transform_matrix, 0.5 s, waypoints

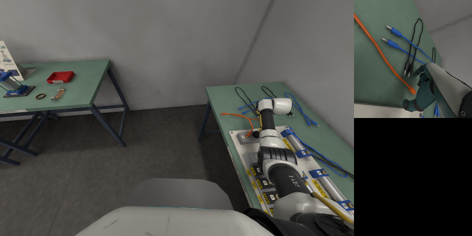R 560 -564 23, -16 -39 -91, 99 -12 -12, 47, tips 15 4 123, 15 89 124, 6 44 74, -10 40 66, -22 39 60. Base. Head 2 52. Camera 72 -3 644, 61 2 -79, 3 -100 0
matrix: 0.056 0.985 -0.160 0.560 0.912 -0.116 -0.392 -0.564 -0.405 -0.124 -0.906 0.023; gripper: 0.047; thumb: 0.015 0.004 0.123; index: 0.015 0.089 0.124; middle: 0.006 0.044 0.074; ring: -0.010 0.040 0.066; little: -0.022 0.039 0.060
base: 0.000 0.000 0.000
head: 0.030 0.905

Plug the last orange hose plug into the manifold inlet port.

matrix: 0.096 0.993 -0.069 0.556 0.914 -0.115 -0.390 -0.583 -0.395 -0.025 -0.918 0.023; gripper: 0.030; thumb: 0.016 0.016 0.107; index: 0.016 0.076 0.107; little: -0.021 0.039 0.060
